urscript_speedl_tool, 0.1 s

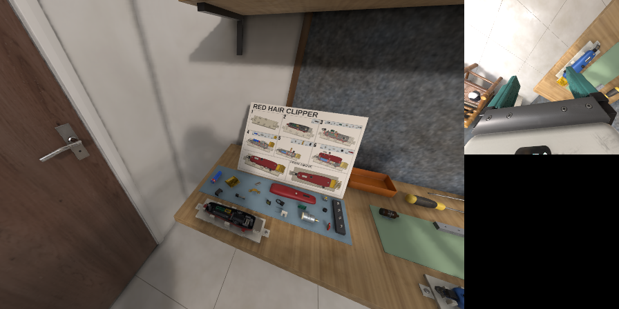R 550 229 -125, 0 100 0, -42 0 91, 94. Base. Head 35 36. Camera 1332, 0 59 80, 100 0 0

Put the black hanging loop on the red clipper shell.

speedl(in_tool([0.000, 0.000, 0.000, 0.00, 0.00, 0.00]), a=5)
rq_move(0)
set_base([0.159, 0.032, 0.28])
set_head([0.00, 0.00])
